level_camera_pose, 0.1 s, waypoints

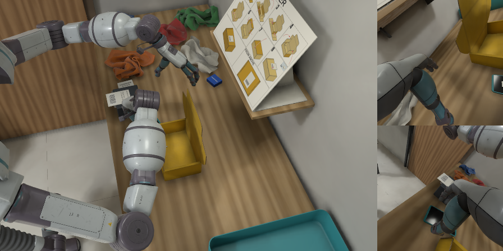R -226 1175 966, 0 100 -1, -49 0 87, 80, tips 21 8 154, 30 108 154, 6 108 154. L -58 1117 1162, 0 100 -1, -95 0 30, 119, tips 22 25 145, 29 -140 147, 5 -141 148. Base. Camera 1239, 0 78 63, 100 0 0
R444794492500600499451500587080t500500500i500500500m500500500 L485779541500600499405500530119t500500500i500500500m500500500 B500500500

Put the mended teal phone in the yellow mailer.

R443795492500600500452500587080 L487779542500600500406500533119t500501501
